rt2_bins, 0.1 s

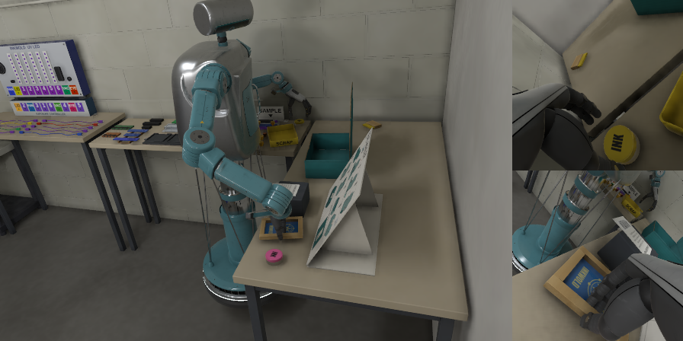R 285 -518 25, 0 0 -100, -5 100 0, 9, tips 15 29 124, 20 52 125, 5 53 125. L 288 443 58, 0 0 -100, -98 17 0, 71, tips 15 -4 124, 21 -90 126, 4 -90 126. Base. Camera 462 -1526 811, -19 86 -47, 98 16 -12

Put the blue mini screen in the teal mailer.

0 128 128 134 128 128 128 255 128 128 128 128 128 128 128 128 128 128 128 128 128 128 128 66 128 128 128 128 128 128 128 128 128 128 128 128
